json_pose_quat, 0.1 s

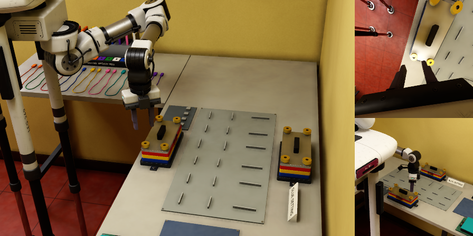R 530 -155 149, 0 0 -100, 90 43 0, 41. Base. Camera 827 -1415 929, -13 85 -51, 99 12 -4
{"arm": {"position": [0.530, -0.155, 0.149], "rotation": [0.001, 0.534, 0.845, -0.001], "gripper": 0.041}, "base": [0.000, 0.000, 0.000]}

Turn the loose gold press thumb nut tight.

{"arm": {"position": [0.530, -0.155, 0.161], "rotation": [-0.001, 0.534, 0.845, -0.001]}}
